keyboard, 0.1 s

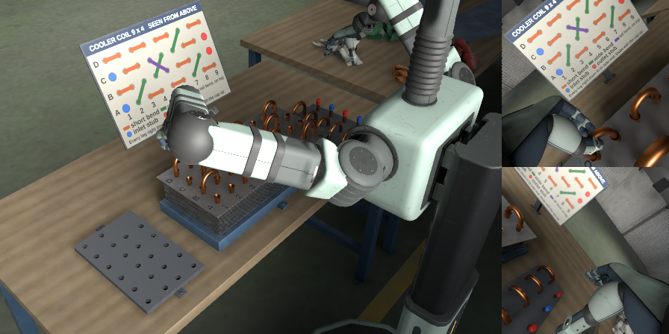R 275 722 1434, -1 100 0, -76 0 65, 81, tips 13 -10 103, 18 89 104, 3 90 105, -11 90 102. L -187 796 1057, 16 98 13, 73 -3 -68, 7, tips 11 -15 106, 16 -35 98, 4 -35 94, -8 -27 57. Base. Camera 1838, 0 63 78, 100 0 0

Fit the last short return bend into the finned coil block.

L> f3 x7
